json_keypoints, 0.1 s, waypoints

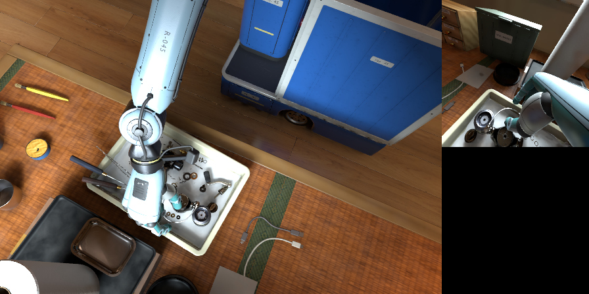R 213 885 500, -31 -5 -95, -3 100 -5, 20, tips 17 29 148, 18 82 149, 7 52 89, -12 48 79, -25 47 71. Camera 89 965 1249, 11 -35 -93, -91 -41 5
{"arm": {"points": [250.1, 891.4, 613.8, 213.5, 864.9, 500.9, 212.4, 905.2, 498.9], "thumb": [17.4, 28.9, 148.2], "index": [18.2, 82.2, 149.2], "middle": [7.4, 51.9, 88.5], "ring": [-11.7, 47.9, 78.8], "little": [-24.9, 46.6, 71.1]}}

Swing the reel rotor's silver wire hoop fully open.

{"arm": {"points": [254.5, 895.7, 609.0, 217.2, 865.3, 497.2, 217.1, 905.8, 493.6], "thumb": [17.4, 28.5, 147.7], "index": [17.5, 82.4, 149.3], "middle": [7.2, 52.7, 88.5], "ring": [-11.8, 48.7, 78.7], "little": [-25.2, 46.4, 71.7]}}
